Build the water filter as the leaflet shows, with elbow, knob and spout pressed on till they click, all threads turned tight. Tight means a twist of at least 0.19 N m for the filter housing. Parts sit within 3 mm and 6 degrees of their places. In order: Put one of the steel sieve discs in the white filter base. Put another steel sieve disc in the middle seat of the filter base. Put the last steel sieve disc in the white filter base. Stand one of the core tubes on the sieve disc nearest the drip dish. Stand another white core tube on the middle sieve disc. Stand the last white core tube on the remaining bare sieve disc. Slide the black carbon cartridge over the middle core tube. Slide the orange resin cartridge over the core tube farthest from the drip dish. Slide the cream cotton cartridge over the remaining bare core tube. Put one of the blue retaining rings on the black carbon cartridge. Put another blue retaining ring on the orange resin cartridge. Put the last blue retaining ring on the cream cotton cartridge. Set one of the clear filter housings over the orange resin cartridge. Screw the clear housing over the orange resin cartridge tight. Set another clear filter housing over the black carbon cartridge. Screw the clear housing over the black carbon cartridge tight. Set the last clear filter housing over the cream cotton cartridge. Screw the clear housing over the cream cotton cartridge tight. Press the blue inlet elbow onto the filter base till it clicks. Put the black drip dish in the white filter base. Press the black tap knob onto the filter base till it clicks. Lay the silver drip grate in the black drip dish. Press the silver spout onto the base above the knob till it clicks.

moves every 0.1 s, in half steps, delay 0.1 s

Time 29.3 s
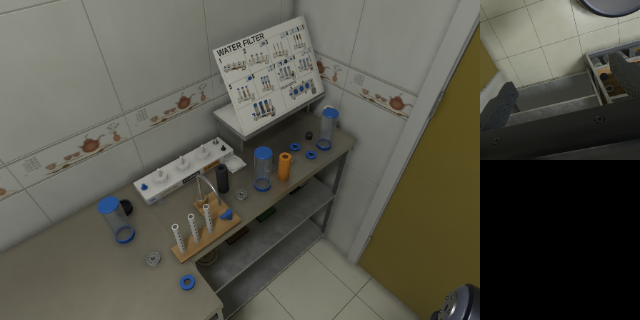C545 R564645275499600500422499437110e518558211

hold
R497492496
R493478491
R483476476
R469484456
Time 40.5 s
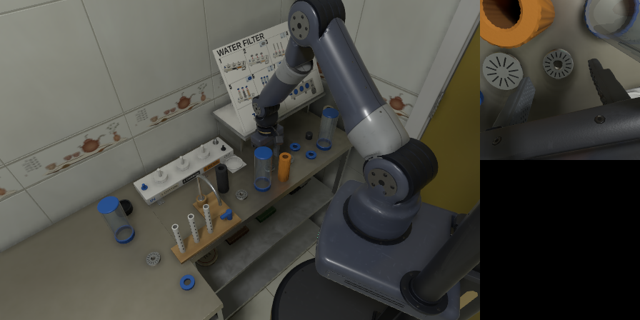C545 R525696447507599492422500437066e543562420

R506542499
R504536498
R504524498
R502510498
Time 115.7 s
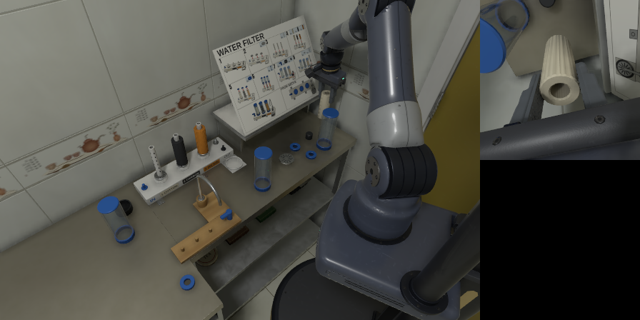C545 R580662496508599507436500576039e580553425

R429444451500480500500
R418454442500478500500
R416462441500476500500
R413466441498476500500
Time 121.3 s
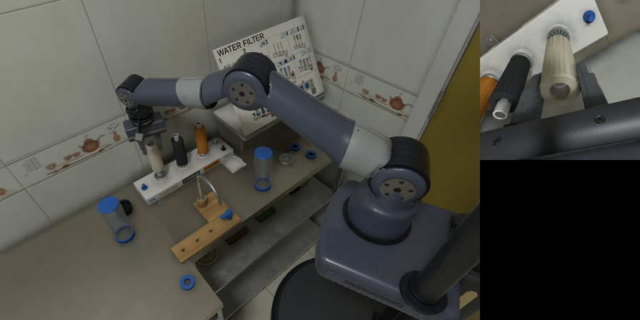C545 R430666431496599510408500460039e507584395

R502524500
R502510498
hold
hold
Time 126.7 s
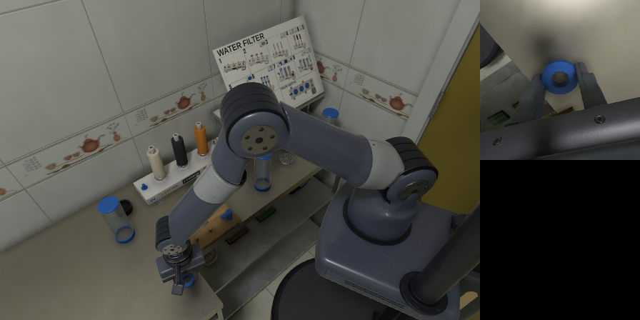C545 R462701342499600500408499460038e508572350

R489428575
R490436581
R489440587
R489442591
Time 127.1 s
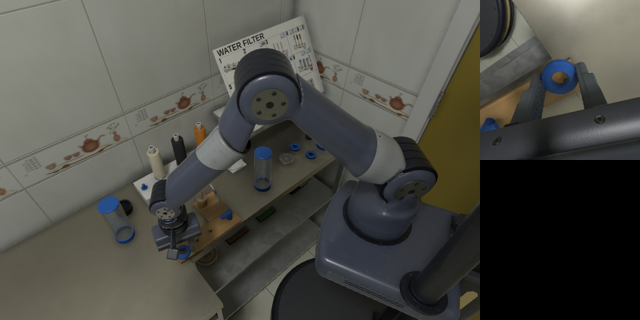C545 R459685360499600499408499460038e515561363

R489444589
R489444591
R489448591502500498500
R487448593
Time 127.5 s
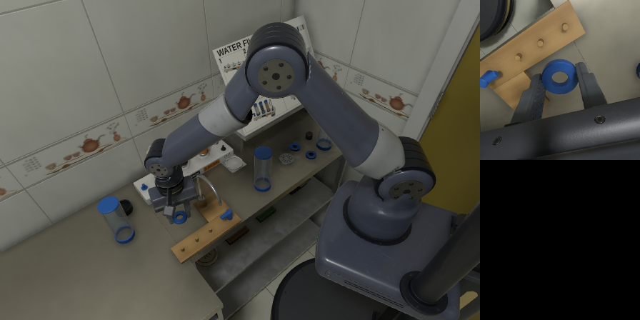C545 R457673379500600499408499460038e519557373

R487448593
R489448593
R491452594
R489454593
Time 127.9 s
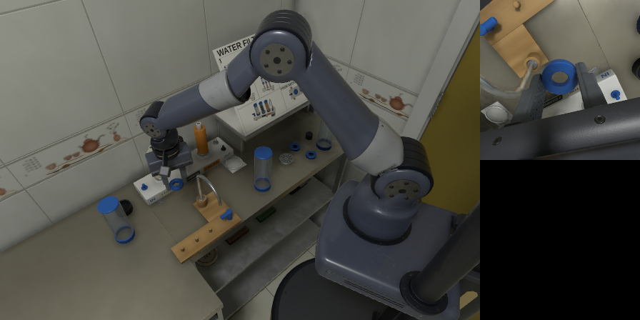C545 R454663397500600500408500460038e521557380

R488454595
R488454595
R488456595
R488460595
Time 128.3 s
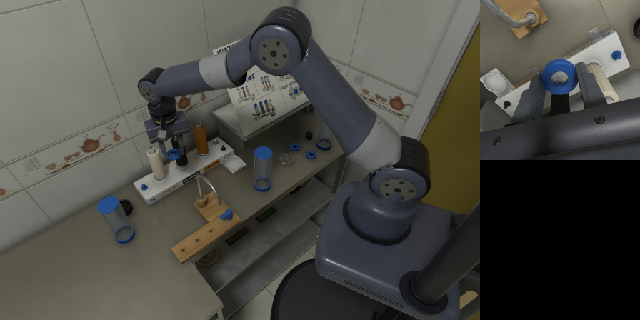C545 R451652421500600499408500460038e521560391

R489466593
R490476585
R492492566
R497504544
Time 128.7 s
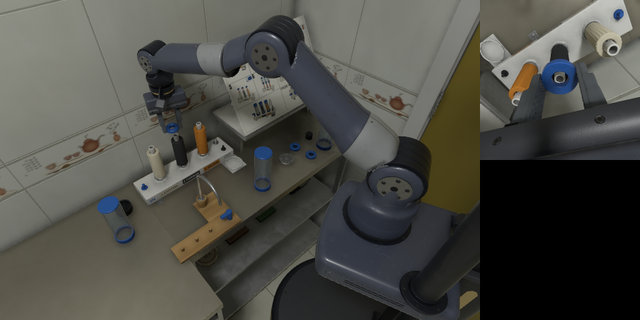C545 R448646440500600499408500460038e519569401

R499510524
R501512510
R502508502
hold
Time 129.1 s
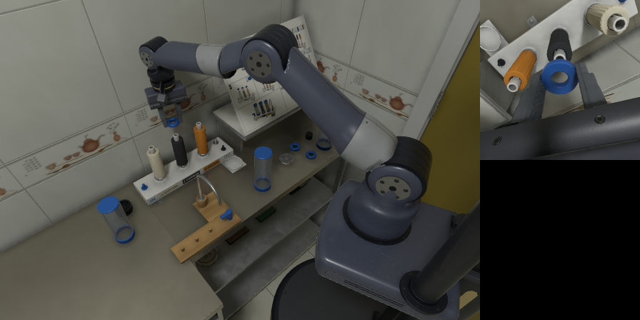C545 R447648445500600500409500460038e518572403

R502500500
hold
hold
R502498498
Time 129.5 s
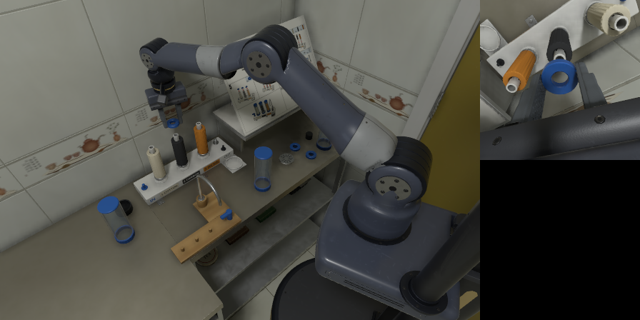C545 R447648445500600500408500460038e518572403

R502500498
R502516498
R502534498
R502542496
R504542497
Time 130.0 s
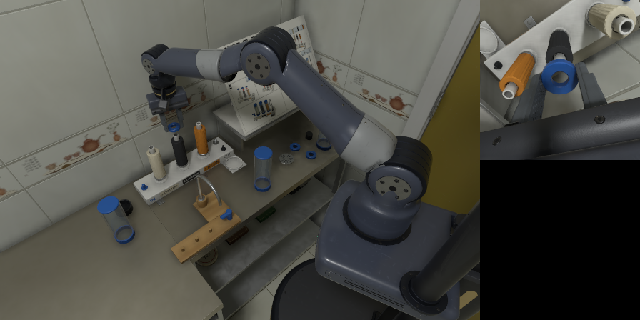C545 R447655444500600500408500460038e517574403

R504534498
R502528500
R502522500
R502520500
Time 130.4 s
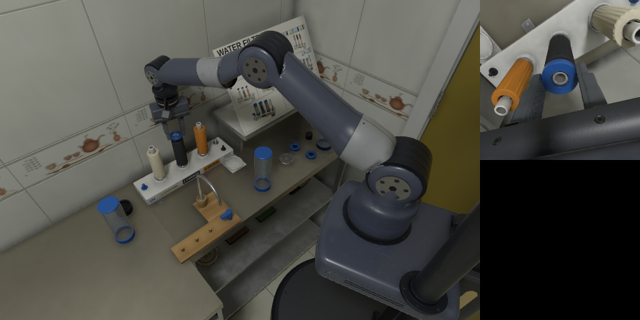C545 R447662444500600500408500460038e516576404

R502510500
hold
hold
R502498498500500500512
hold
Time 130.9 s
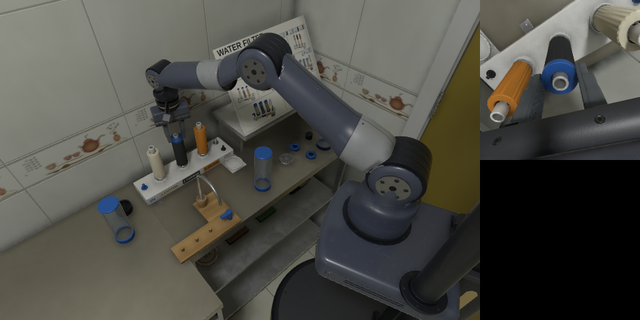C545 R447663444500600500408500460038e516576404

hold
hold
R502494500
R502482500
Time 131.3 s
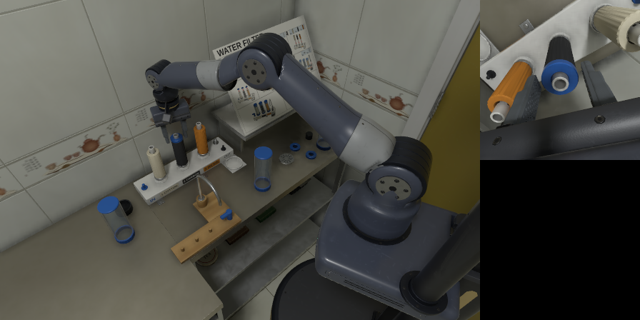C545 R447663444500600500408500460050e516576404

R506468499
R529462495
R558468491502500502500
R582482490
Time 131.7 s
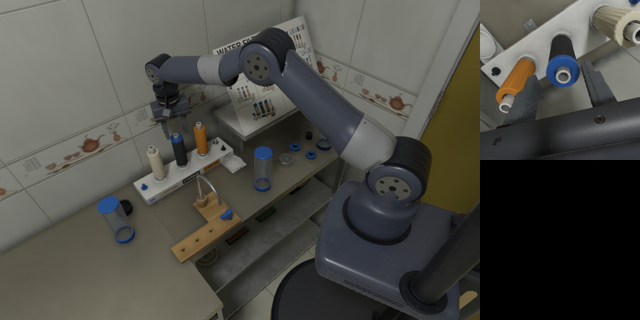C545 R450658444500600500408500460050e518572403

R598498490502500500515
R604510492502500500500
R603516494502500500500
R605520499502500500500
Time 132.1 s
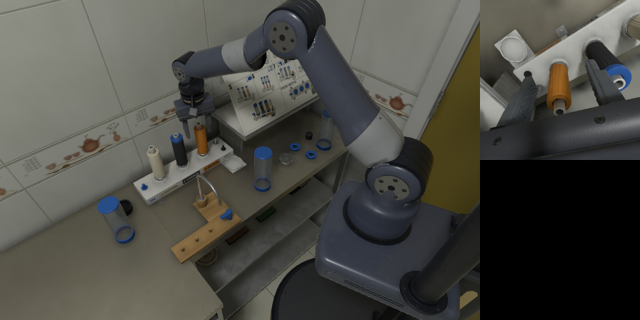C545 R472658441498600502408499460065e533554399

R604522503
R602524506502500500500
R601528510
R599530514502500500500
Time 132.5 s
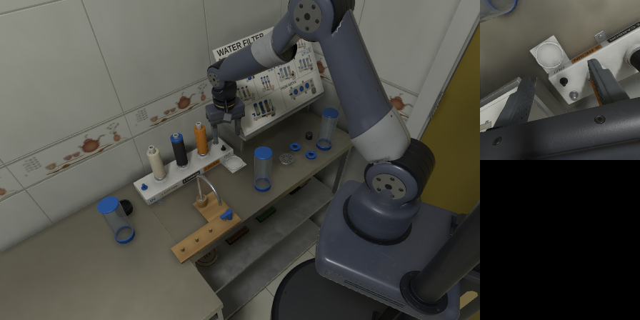C545 R495663442498600503408499460065e544547400

R598532520
R598532524502500500500
R595534528504500500500
R595538532
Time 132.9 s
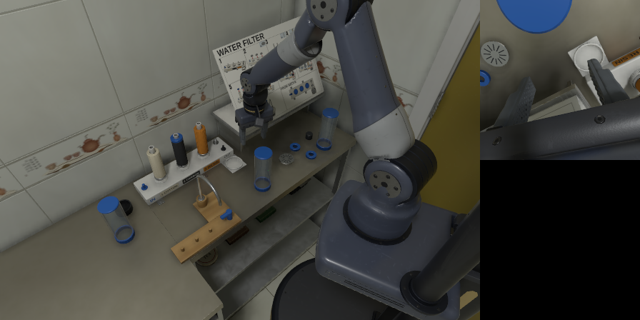C545 R516670447497600505408499460065e552546405

R590540537502500498500
R585542543504500500500
R581542544
R578546552
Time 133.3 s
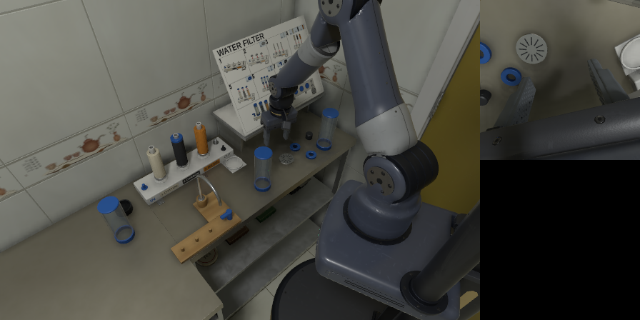C545 R533678454496600506409499460065e557548412

R572550557502500498500
R561554558504500498500
R550552554504500500500
R533548542
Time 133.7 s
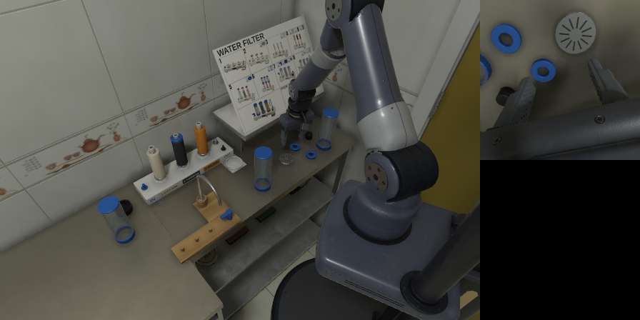C545 R550691468496600508409500460065e565559428

R519540528
R506526515
R502514504
R500506500
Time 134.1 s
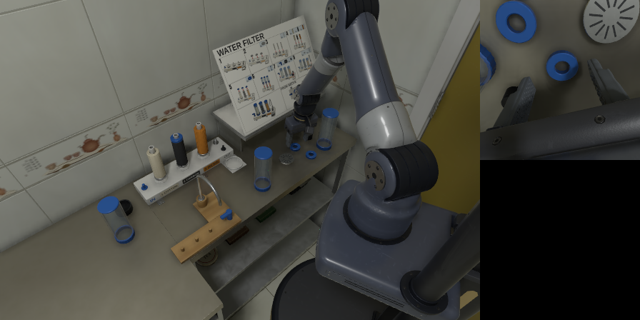C545 R554699473496600508409500460065e566565433

hold
hold
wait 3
R498500498
hold
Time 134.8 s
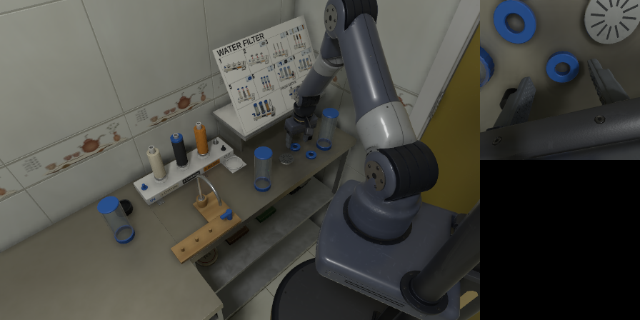C545 R554699473496600509409500460065e565565433

hold
hold
R498512500
R496524502
R496524502
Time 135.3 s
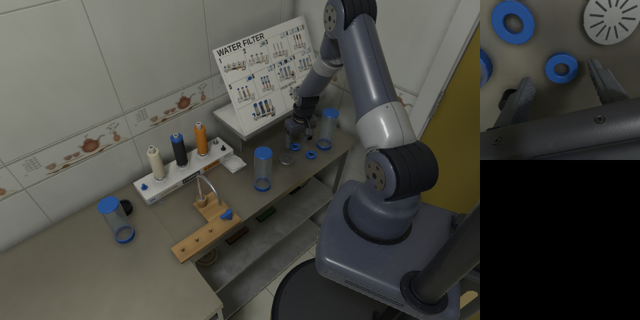C545 R553702473496600509409500460065e565567435

R498520502
hold
hold
hold
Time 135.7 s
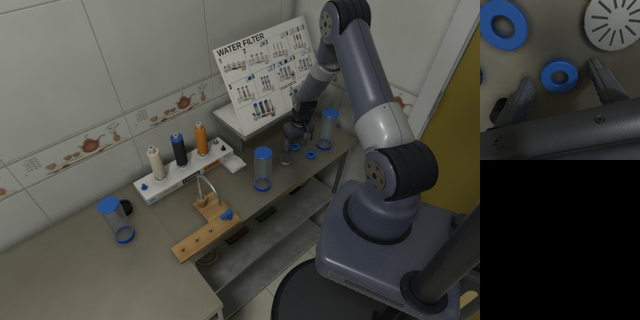C545 R552705474496600509409500460065e564570436

R500500498502500500464
hold
hold
hold
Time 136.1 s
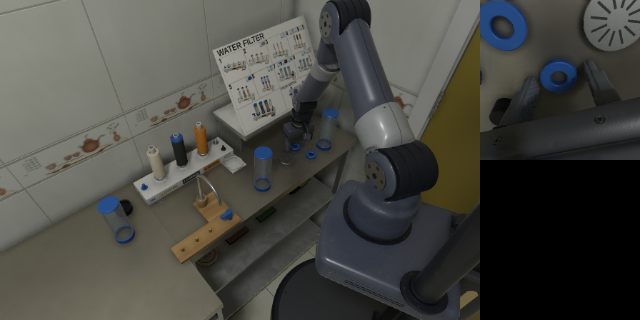C545 R552705474496599509409500460046e564570436

hold
hold
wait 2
R500494498
R500482498
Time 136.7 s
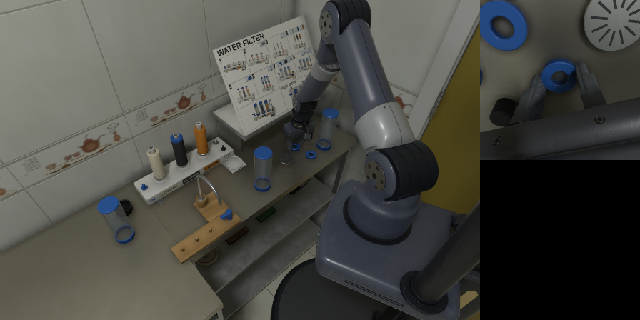C545 R552705474496599509409500460038e564569436

R494464487
R486446468500496500500
R473434454500494500500
R458428447498494500500
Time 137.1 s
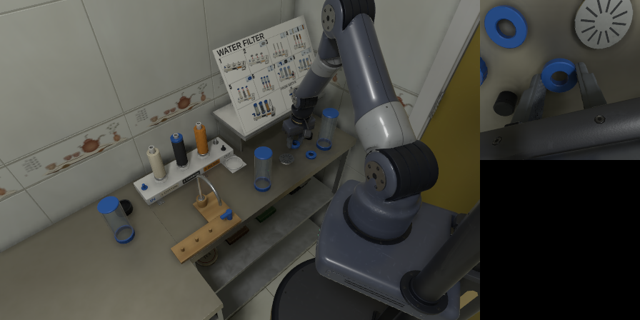C545 R550696469496599510409500458038e563560428

R446428445498494500500
R442432449500494500500
R435434454500492502500
R428436461500492502500
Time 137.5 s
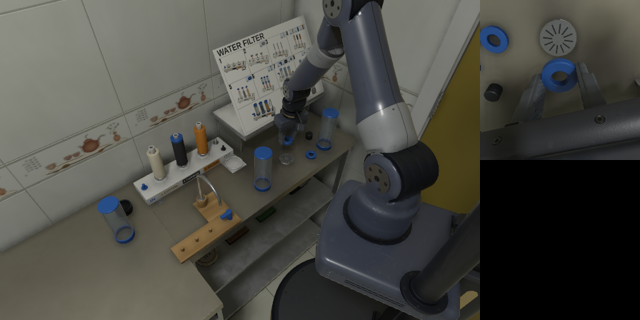C545 R538681458496599509411500454038e559548413

R423438468498494500500
R419440474498494500500
R416442482500494502500
R413444487500494502500
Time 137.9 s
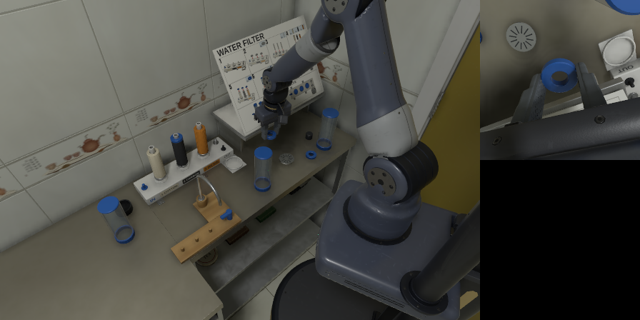C545 R521667451495600509414500449038e554543403

R412448493500492500500
R411450499500492500500
R407452503500494502500
R406456507500494502500
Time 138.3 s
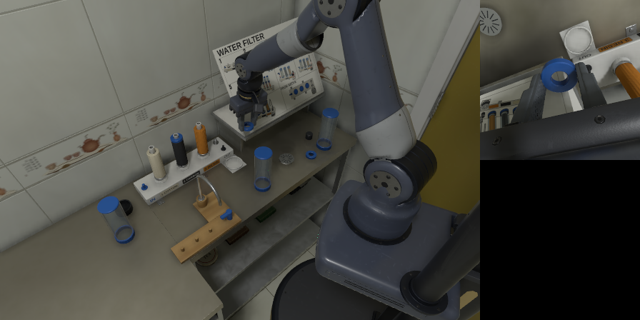C545 R501656451495600508417500445038e548544399

R406460513500494500500
R405462519500494500500
R407470521500494502500
R411478523500494502500
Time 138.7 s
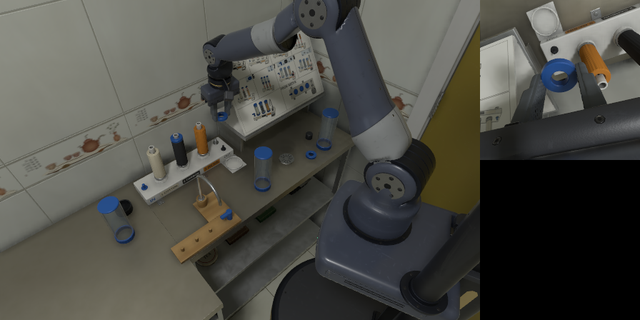C545 R480647454495600508419500441038e539551401

R427490521500494500500
R449504518
R470510512502498502500
R487510506502498502500
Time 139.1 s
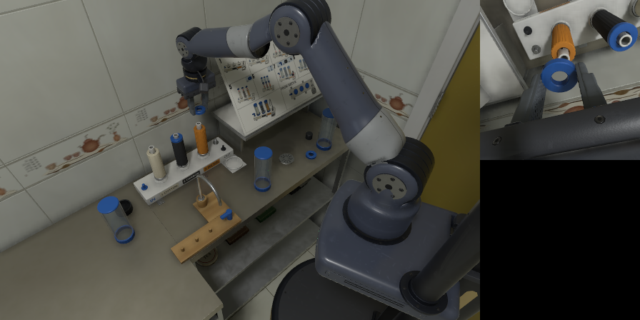C545 R465646458494600507421500438038e531560405

R498506502
R500504500
R502502500
hold
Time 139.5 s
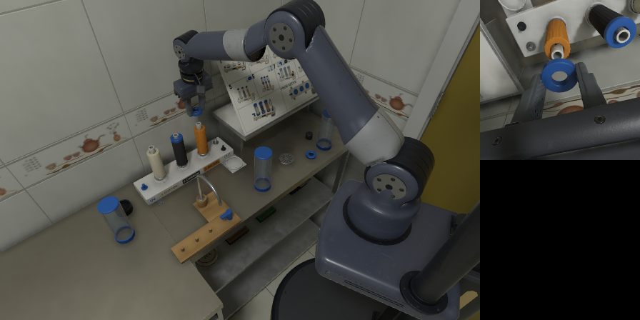C545 R464648459494599508422500438038e530560406

hold
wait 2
R504500500
hold
R504498498
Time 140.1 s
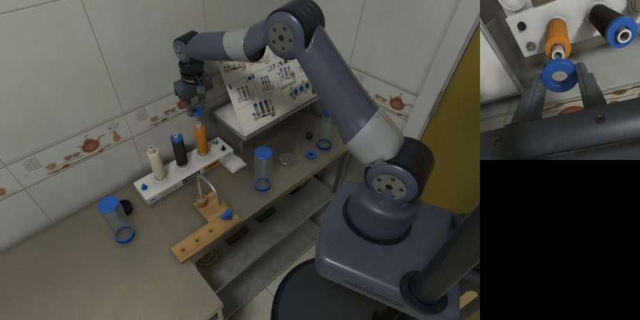C545 R464648459494599508422500438038e530560406

hold
hold
R502516498
R502534498
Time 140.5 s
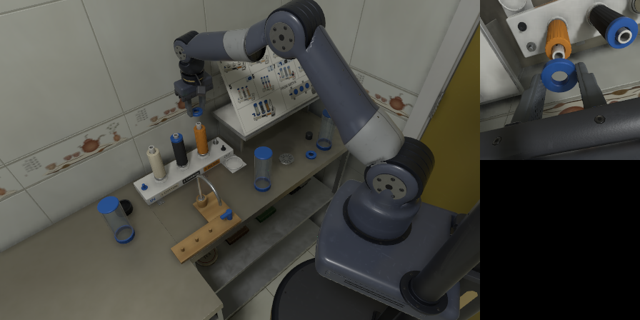C545 R465650459494599508422500438038e530561406

R502542496
R504542497
R504536498
R502526500
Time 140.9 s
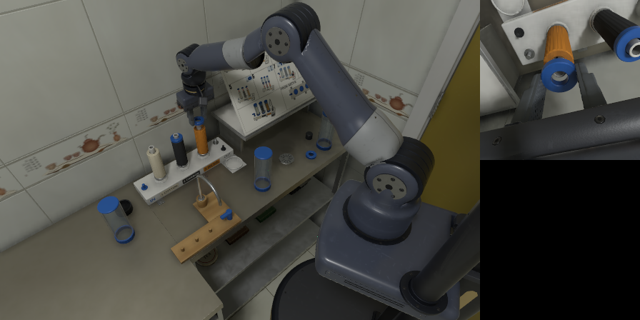C545 R465659459494599508422500438038e528564407

R502522498
R502520498
hold
R502502500
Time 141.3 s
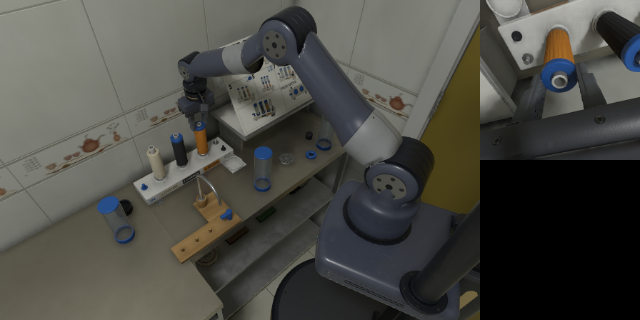C545 R465663458494599508422500438038e527565408

hold
hold
R502498498500500500512
hold
hold
